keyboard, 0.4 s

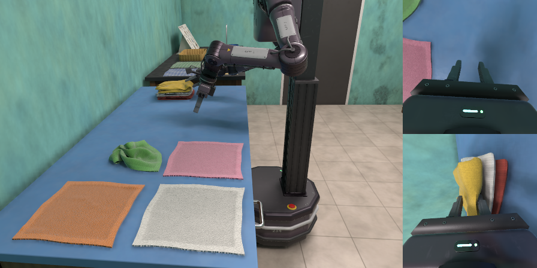R -96 451 1766, -93 36 3, 36 93 -1, 34. L -36 423 1232, -37 93 4, 11 0 99, 40. Base. Camera 1285, -2 41 91, 100 4 0

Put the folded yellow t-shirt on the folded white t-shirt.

R> d14 r2 s1
